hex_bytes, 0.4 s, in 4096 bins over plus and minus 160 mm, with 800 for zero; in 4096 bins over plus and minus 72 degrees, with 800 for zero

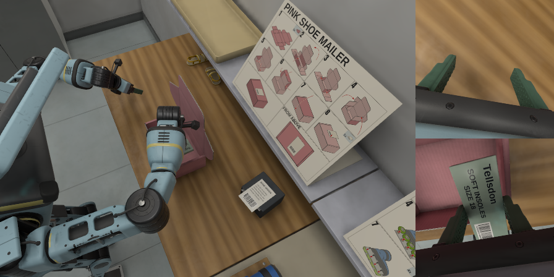R -125 954 571, 0 100 0, 49 0 -87, 54. L -349 1015 947, 37 79 49, 82 -2 -58, 85. Base. Camera 1905, 0 84 55, 100 0 0

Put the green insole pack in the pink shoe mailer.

8BB7A6A578008648338A28008008008008008003AC800800800
